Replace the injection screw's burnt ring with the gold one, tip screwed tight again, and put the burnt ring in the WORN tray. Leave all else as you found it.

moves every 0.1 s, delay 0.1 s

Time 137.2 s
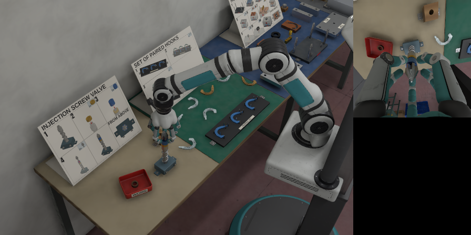C546 R486828538501600500596499472043t500470647i529491647m517524647r483524647l471490646e579724535

hold
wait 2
Rt500503500i498501500m499498500r501498500l501501501
Rt500507500i494502500m497495500r503495500l505502501
Rt500506500i491503500m496495500r505492500l508503500
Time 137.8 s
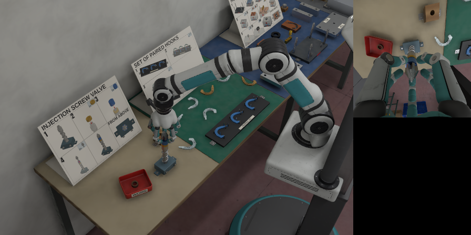C546 R486828538501600500596499473041t500472647i528491647m517523647r483524647l471491647e579724535

Rt500506500i495502500m497496500r503495500l506502500
Rt500505500i495502500m497496500r503495500l506502500
Rt500502499i498501499m499498499r501498499l502501499
Rt500507496i491503495m495492495r506492495l509503495
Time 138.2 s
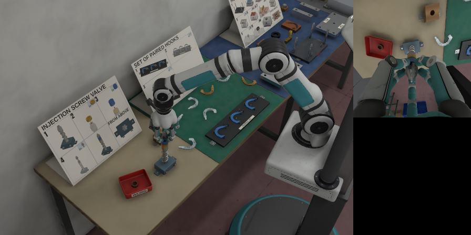C546 R485828538501600500596499473028t500478647i521494647m513518647r487518647l478493647e579724535

Rt500512493i484505491m491487491r510486490l516505490
R501499500500503501500m491488492r510486491l516505491
R501498500500514501500
R501498500500527500500l515504493
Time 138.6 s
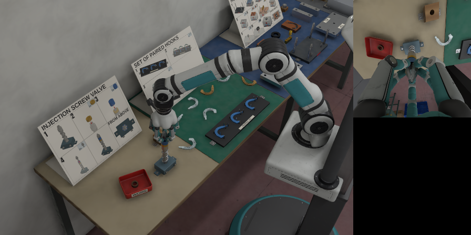C546 R485828538500600500593500464024t500480646i518494645m512516645r488516646l480494646e579723535

R501498501500539500500
R501498501500548500500t500511494i485505492m490488492r510486491l516504492
R501498501500552500500t500513493i483506490m489486491r511484489l518504490
R501498501500553500500t500515491i480507487m487484488r513481486l522505487
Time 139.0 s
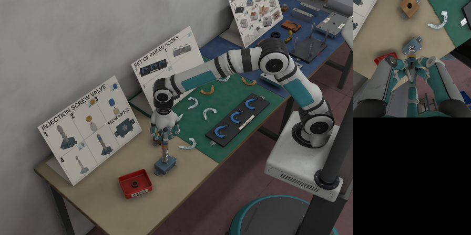C546 R485828538501600500551500414024t500480646i518494645m512516645r488517646l480494646e579724535

R501498501500553500500
R501498501500553500500t500515492i480506488r513481487
R501498501501552500500m486484488
R501498501501552500500
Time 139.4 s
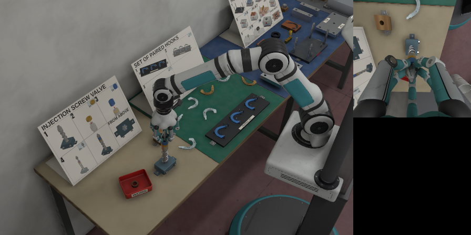C546 R485828538500600499484500401024t500480645i518494645m512516645r489516646l480494646e579724535

R501498501500553500500
R502498501500553501500
R502498501500552500500
R501498501500552500500
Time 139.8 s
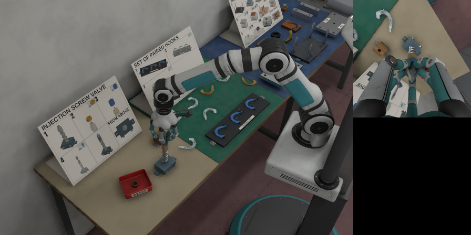C546 R485828538500600500419500441024t500480646i518494645m512516645r489516646l480494646e579723535

R502498502500553500500
R502498502500553500500
R502498502500553500500
R502498501500552500500i480507488r512481487l522504488
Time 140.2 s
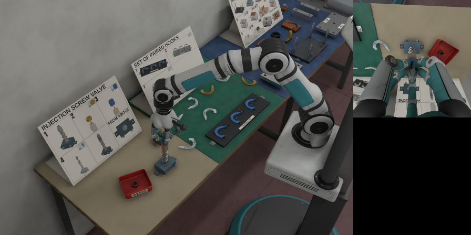C546 R485828538500600500403500526024t500480646i518494645m512516645r489516646l480494646e579723535

R502498501500552500500
R502498501500553500500
R502498501500553500500
R502498501500552500500
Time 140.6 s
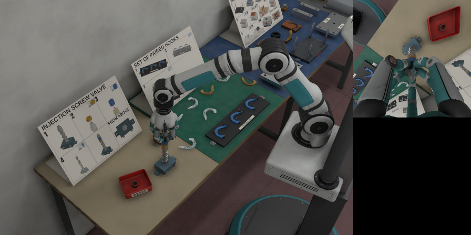C546 R485828538500600500442500581024t500480646i518494645m512516645r489516646l481494646e579723535

R502498501500552500500
R502498501500553500500
R503498501500553500500
R502498501500553500500
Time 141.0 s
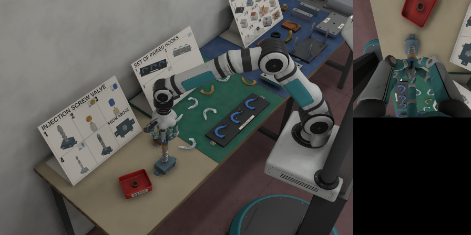C546 R485828538500600500517500599023t500480646i518494645m512515645r488516646l480494646e579724535

R502498501500552500500
R502498500500552500500m486486489l522504487
R502498500500552500500
R502498500500544500500
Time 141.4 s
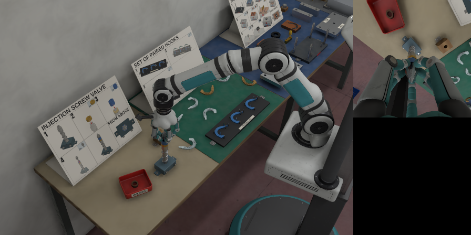C546 R485828538500600500581500558023t500480646i518494645m511516645r488516646l480494646e579724535

R502498500501532500500
R502498500501518500500
R502498500500507500500t500514493i483506490m488487491r511483489l520503489
Rt500511495i487505493m491491494r509487492l516502492
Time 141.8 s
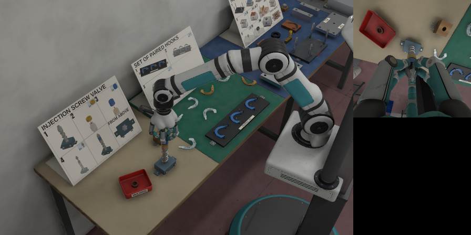C546 R485828538500600500598500521023t500480646i518494645m511516645r488516646l480494646e579724535

Rt500512493i484505491m489489492r510485490l518503489
Rt500511494i486505492m491490493r509487491l516503491
R502498500500498500500t500504498i494502497m496496497r504495497l506501497
R502498500500496500500t500499500i500500499m500501500r500501500l500500501
R501498500500494500500i501500500l499500500
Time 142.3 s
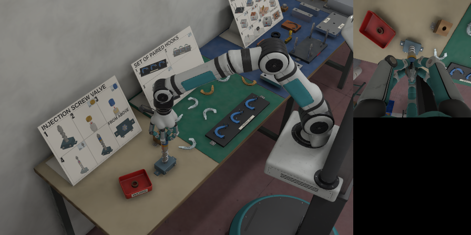C546 R485828538500600500598500522024t500479646i519494645m512516645r488516646l480493646e579724535

R501498500500493500500m500501500r500501500
R502499500500487500500t500499500i500499500m501500500
R502499501500479500500t500498500i502499500m502501500r499502500l498499500
R502499501500466500500t500493500i506497500m504505500r496506500l494498500
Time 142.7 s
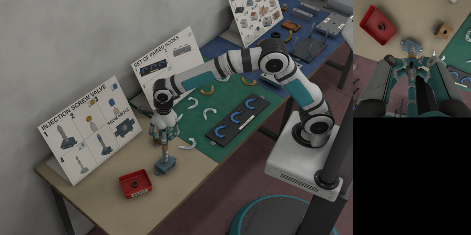C546 R486828538500600500592500538029t500477647i521494646m513518646r487517646l479493646e579724535

R501499501500455500500t500493500i509496500m504506500r496506500l493498500
R501499500500450500500t500495500i506497501
R501499500499448500500i503499501m502503501
R502499500499448500500
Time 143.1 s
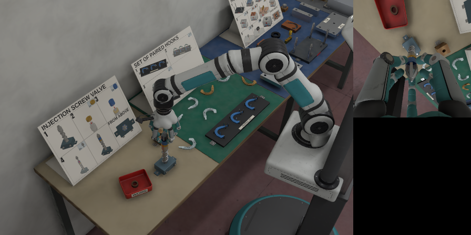C546 R485828538500600501557499582041t500470647i528491646m516522646r483523646l473491646e579724535

R502498501500448500500
R501498501500448500500r500501500
R501499500500448500500
R501499500500448500500
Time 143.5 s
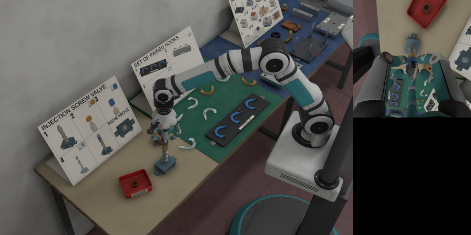C546 R486828538500600500483500598043t500470647i528491647m517524647r483524646l472491646e579724535

R502499500499448500500
R501499501499448500500
R501499501500448500500
R501499500500448500500
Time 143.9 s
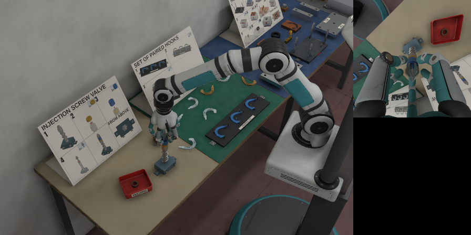C546 R485828538500600500418500558044t500470647i528491647m517524647r483524646l472491646e579724535

R502499500500449500500
R502499501500449500500
R502498501500448500500
R501498500500448500500
